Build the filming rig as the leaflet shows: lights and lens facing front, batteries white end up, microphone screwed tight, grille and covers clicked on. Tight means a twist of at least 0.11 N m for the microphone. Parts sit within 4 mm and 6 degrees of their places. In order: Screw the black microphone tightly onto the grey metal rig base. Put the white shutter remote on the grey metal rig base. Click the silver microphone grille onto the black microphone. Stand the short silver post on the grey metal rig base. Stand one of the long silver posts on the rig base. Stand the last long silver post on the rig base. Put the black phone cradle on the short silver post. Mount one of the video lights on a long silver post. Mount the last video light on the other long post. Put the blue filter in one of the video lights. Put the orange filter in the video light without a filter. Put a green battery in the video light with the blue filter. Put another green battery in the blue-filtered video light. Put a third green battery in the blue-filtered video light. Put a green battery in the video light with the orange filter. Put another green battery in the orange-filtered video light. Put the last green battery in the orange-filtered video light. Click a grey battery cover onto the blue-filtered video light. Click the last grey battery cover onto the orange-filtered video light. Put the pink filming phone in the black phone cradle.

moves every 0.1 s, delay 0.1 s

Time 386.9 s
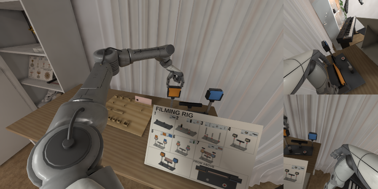C533 R635569306474595514556504583104t509490633i525612635m507613635r489613631e644559199 L558591414499599488401500511047t511493634i517408636m507452568r489454560e462538374 E546533

Lt504462493
Lt504462493
Lt504462493
Lt504462493
Lt504462493
Lt503469496i502529495
Lt501488500i501511500
Lt500501500i500499500
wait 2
L500499498t500501500i500500501
Lt500502500i500498500
Lt499505500i500493500m500501503r500501503
Li500494499m500501507r500502506
Lt500502500m500502508r500503507
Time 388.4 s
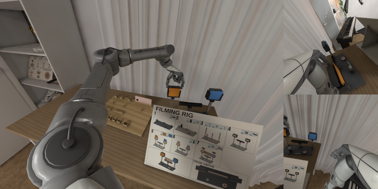C533 R634569306474595514556504583104t509490633i525612635m507613635r489613631e644559199 L558591414499599488401500511054t511498634i517402636m507453571r489455563e462538374 E546533

Lt500499500m500500507r500501506
Lm500500505r500501505
L499497497r500500503
L499491498i499501500m500500502
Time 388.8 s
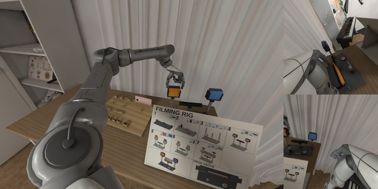C533 R634569306474595514556504583104t509490633i525612635m507613635r489613631e644559199 L558591414499599488401500511054t511497634i517401635m507453579r489457570e462538374 E546533

L500486498r500500501
L500488498
hold
hold
